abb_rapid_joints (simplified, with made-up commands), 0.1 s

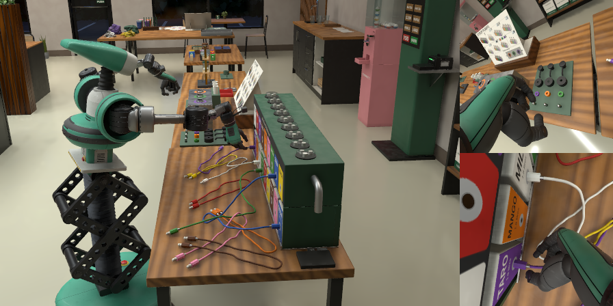R joints 94 19 -95 67 -113 76 15, 683 -90 82, 73 26 -63, -40 -59 -70, 15, tips 15 26 124, 15 68 125, 6 44 71, -10 40 66, -22 40 58. L joints 132 85 -104 123 76 -80 49, 468 331 263, 1 0 -100, -99 -17 -1, 12, tips 18 -28 106, 17 -67 107, 6 -43 75, -10 -40 67, -22 -39 59. Torso joints 227. Base. Camera -422 -1988 875, 44 82 -36, 88 -48 -2
T_ROB_R: MoveAbsJ [93.6,19.4,-94.6,67.3,-113.1,76.3,14.6], v10, fine, tool0;
T_ROB_R: g_MoveTo 14.7;
T_ROB_R: Set_thumb [15.0,26.0,124.3];
T_ROB_R: Set_index [15.1,67.7,125.3];
T_ROB_R: Set_middle [6.3,43.7,71.2];
T_ROB_R: Set_ring [-10.1,40.1,65.8];
T_ROB_R: Set_little [-21.8,39.7,58.1];
T_ROB_L: MoveAbsJ [131.8,84.9,-103.7,123.4,75.6,-79.6,48.5], v10, fine, tool0;
T_ROB_L: g_MoveTo 12.5;
T_ROB_L: Set_thumb [17.6,-27.5,106.3];
T_ROB_L: Set_index [17.4,-66.8,107.3];
T_ROB_L: Set_middle [6.4,-43.2,74.5];
T_ROB_L: Set_ring [-9.9,-40.2,66.6];
T_ROB_L: Set_little [-21.7,-38.7,59.5];
Set_torso [226.7];
Set_base [0.0,0.0,0.0];

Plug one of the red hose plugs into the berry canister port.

T_ROB_R: MoveAbsJ [95.6,21.4,-93.9,73.7,-112.6,79.7,17.7], v300, fine, tool0;
T_ROB_R: g_MoveTo 13.9;
T_ROB_R: Set_thumb [14.9,26.3,124.3];
T_ROB_R: Set_index [14.9,67.2,125.2];
T_ROB_R: Set_middle [6.3,43.8,72.6];
T_ROB_R: Set_ring [-10.1,40.0,66.2];
T_ROB_R: Set_little [-21.6,39.7,58.5];
T_ROB_L: MoveAbsJ [131.9,85.0,-103.7,123.5,75.6,-79.6,48.5], v10, fine, tool0;
T_ROB_L: g_MoveTo 12.8;
T_ROB_L: Set_index [17.3,-67.0,107.0];
T_ROB_L: Set_middle [5.5,-43.2,74.2];
T_ROB_L: Set_ring [-9.9,-40.2,66.7];
T_ROB_L: Set_little [-21.5,-38.7,59.4];
Set_base [0.3,-0.1,0.0];
